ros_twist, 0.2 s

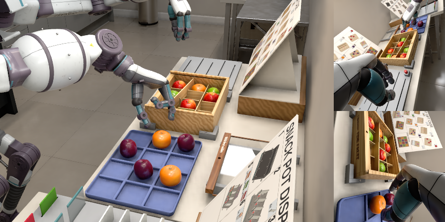R 834 -74 887, 37 -37 -85, 71 71 0, 35, tips 21 20 153, 22 97 154, 9 55 93. L 745 436 961, 0 0 -100, -71 71 0, 16, tips 22 -40 153, 34 -76 155, 9 -76 154. Base. Camera 1154 -966 1459, -27 82 -50, 95 31 -1

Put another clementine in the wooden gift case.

right_twist: {linear: {x: -0.002, y: -0.023, z: -0.074}, angular: {x: 0.00, y: 0.00, z: 0.00}}
right_gripper: {position: 0.042}
right_thumb: {thumb_x: 0.003, thumb_y: -0.033, thumb_z: 0.000}
right_index: {index_x: 0.000, index_y: 0.026, index_z: 0.000}
right_middle: {middle_x: 0.000, middle_y: 0.000, middle_z: 0.000}
left_twist: {linear: {x: 0.000, y: 0.000, z: 0.000}, angular: {x: 0.00, y: 0.00, z: 0.00}}
left_gripper: {position: 0.016}
left_thumb: {thumb_x: 0.000, thumb_y: 0.000, thumb_z: 0.000}
left_index: {index_x: 0.000, index_y: 0.000, index_z: 0.000}
left_middle: {middle_x: 0.000, middle_y: 0.000, middle_z: 0.000}
cmd_vel: {linear: {x: 0.000, y: 0.000}, angular: {z: 0.00}}
